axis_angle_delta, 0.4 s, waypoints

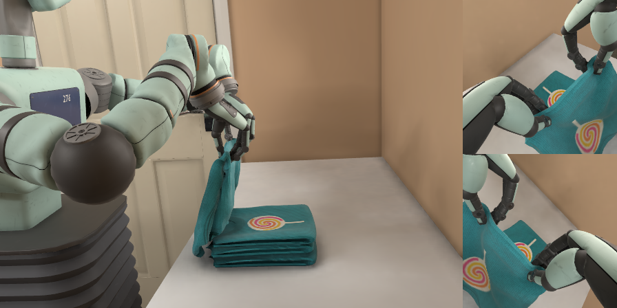R 456 -40 222, -27 18 -94, 96 15 -25, 2, tips 12 32 104, 17 46 104, 4 48 105. L 460 62 221, -29 -25 -92, -94 26 23, 2, tips 11 -34 103, 17 -48 104, 3 -50 104. Base. Camera 548 -752 391, -11 97 -23, 99 9 -9

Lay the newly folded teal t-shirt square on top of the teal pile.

right position: 2.2 -0.2 -1.8; rotation: 0.06 0.98 -0.17 2.4; gripper: 0.0; thumb: 0.6 2.9 -1.6; index: 0.0 -1.8 -0.9; middle: 0.0 -1.1 -0.5
left position: 2.2 -0.1 -1.8; rotation: 0.08 1.00 -0.03 2.4; gripper: 0.0; thumb: 0.5 -2.7 -1.5; index: 0.0 1.8 -0.9; middle: 0.1 0.8 -0.4
base: 0.0 -0.1 0.0
